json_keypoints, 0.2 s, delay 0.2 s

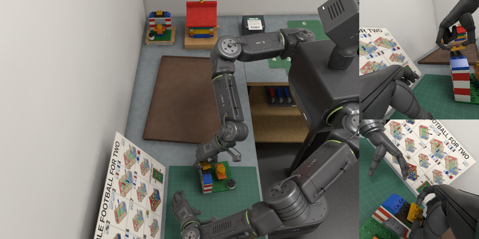R 500 117 122, 0 -1 -100, 100 0 0, 15, tips 11 19 91, 22 56 92, 5 37 53, -9 36 47, -18 35 43. L 577 229 66, -28 -51 -81, -56 78 -30, 81, tips 13 10 103, 18 -89 104, 3 -90 105, -11 -90 102, -24 -88 86. Base. Camera 626 634 1093, -5 -61 -79, -99 14 -5
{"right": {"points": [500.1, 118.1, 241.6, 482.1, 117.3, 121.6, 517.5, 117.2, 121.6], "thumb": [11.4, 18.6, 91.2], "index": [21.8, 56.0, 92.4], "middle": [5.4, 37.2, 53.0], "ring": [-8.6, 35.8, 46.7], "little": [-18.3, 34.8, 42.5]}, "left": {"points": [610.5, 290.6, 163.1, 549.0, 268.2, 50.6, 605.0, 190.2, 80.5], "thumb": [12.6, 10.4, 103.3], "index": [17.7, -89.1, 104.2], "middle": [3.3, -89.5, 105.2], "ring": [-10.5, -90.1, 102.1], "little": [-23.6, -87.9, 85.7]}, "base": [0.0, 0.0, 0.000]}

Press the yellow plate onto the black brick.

{"right": {"points": [500.7, 117.3, 238.8, 490.3, 117.4, 118.8, 510.8, 117.3, 118.8], "thumb": [14.3, 33.0, 85.0], "index": [17.6, 39.4, 83.3], "middle": [5.4, 37.3, 53.0], "ring": [-8.9, 35.1, 47.3], "little": [-18.0, 34.7, 42.6]}, "left": {"points": [610.4, 290.5, 163.2, 548.8, 268.2, 50.8, 604.8, 190.2, 80.5], "thumb": [12.7, 10.4, 103.3], "index": [17.7, -89.0, 104.3]}, "base": [0.1, 0.0, 0.000]}
